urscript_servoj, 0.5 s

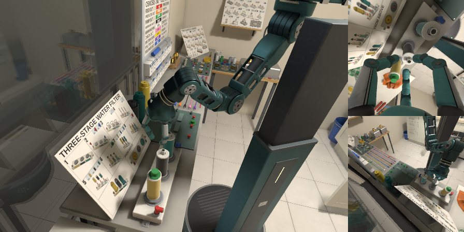R joints -107 34 92 -26 -94 -146, -22 498 211, -1 0 -100, -45 -89 0, 36, tips 0 -26 153, 23 13 153, -22 13 153. Torso joints 789. Base. Camera -564 664 697, 77 -30 -56, -31 -95 9
servoj([-1.8643, 0.5979, 1.6073, -0.4521, -1.6450, -2.5432])
rq_move(193)
set_thumb([0.000, -0.026, 0.153])
set_index([0.023, 0.013, 0.153])
set_middle([-0.022, 0.013, 0.153])
set_torso([0.789])
set_base([0.000, 0.000, 0.0000])

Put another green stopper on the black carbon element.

servoj([-1.6408, 0.4433, 1.8468, -0.4518, -1.7182, -2.6063])
rq_move(192)
set_thumb([0.000, -0.026, 0.152])
set_base([0.000, 0.000, 0.0001])
